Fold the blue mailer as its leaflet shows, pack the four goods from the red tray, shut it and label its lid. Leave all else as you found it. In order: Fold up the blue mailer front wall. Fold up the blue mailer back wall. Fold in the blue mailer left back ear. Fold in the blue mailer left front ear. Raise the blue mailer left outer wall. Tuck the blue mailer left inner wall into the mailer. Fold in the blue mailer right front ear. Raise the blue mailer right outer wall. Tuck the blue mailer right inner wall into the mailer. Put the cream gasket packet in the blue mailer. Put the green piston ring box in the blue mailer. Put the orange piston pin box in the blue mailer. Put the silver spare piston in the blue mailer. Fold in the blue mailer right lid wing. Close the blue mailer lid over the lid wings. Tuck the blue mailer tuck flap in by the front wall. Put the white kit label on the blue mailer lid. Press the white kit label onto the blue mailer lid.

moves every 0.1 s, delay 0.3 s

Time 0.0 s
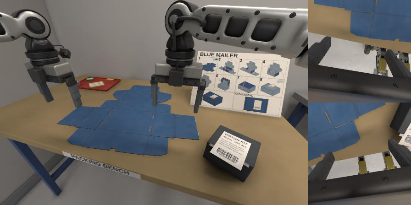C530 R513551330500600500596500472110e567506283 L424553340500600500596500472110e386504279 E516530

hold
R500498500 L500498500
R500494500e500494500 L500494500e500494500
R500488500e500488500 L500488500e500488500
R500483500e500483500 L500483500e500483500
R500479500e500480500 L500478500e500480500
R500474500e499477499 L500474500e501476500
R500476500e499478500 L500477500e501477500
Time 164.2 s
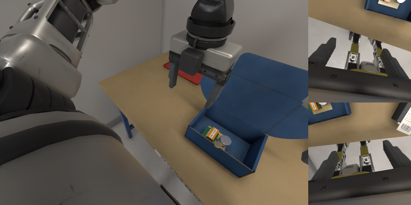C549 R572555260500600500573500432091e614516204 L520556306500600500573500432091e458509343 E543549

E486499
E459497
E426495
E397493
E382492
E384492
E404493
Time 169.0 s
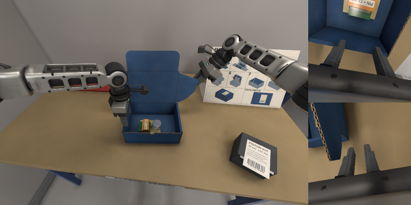C546 R540592369446584500500500600020e588544299 L469608332500600500499500400057e407538299 E500546

hold
hold
R500501502
R500501503
hold
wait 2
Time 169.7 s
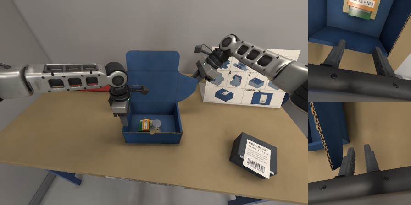C546 R539592369446584501501500600020e587544299 L469608332500600500499500400057e407538299 E500546

R501502491500500500503
R501503480500500500510
R502505479
R499505482499500500507
R493504485
R486502487500500502509
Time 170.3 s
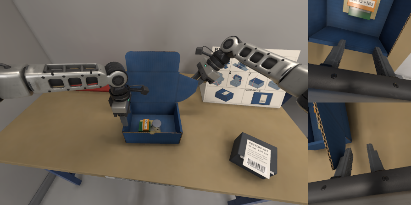C546 R539592365446584501501499600030e592545296 L469608332500600500499500400057e407538299 E500546

R481502489500500506500
R477501492499500511508
R475502495499500514500e500510497
R475502498500500515500
R475503500500500515500
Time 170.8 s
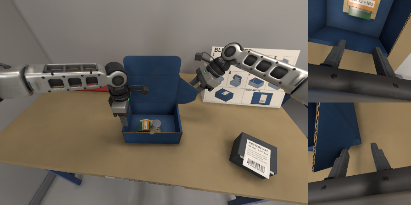C546 R535594356443582501501499600045e598547292 L469608332499600500499500400057e407538299 E500546

R475502502500500515486
R477501506501501515500
R480501508501501514486
R484500509500500513500
R487499508500500512491
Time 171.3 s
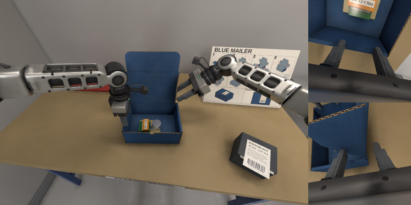C546 R522594354423564500501500600042e597555290 L469608332499600500499500400057e407538299 E500546

R490498508500501510500
R493499506500501508494
R495499501500500506500
R496500496500500505500
R498501496
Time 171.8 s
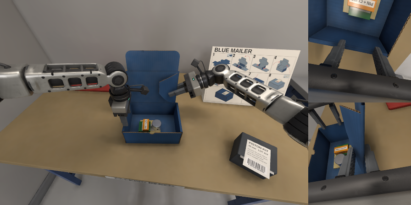C546 R514593358410544501501500600019e590562291 L469608332500600500499500400057e407538299 E500546

hold
hold
R499502501500500500493
R499502501500500500493
R500502502500500500494
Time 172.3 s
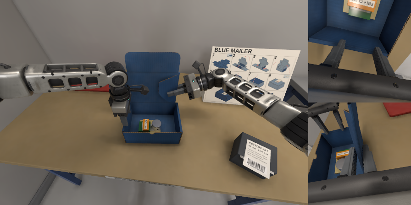C546 R513593356407537501501500600014e590565289 L469608332500600500499500400057e407538299 E500546

R500502503500501500500
hold
hold
hold
hold
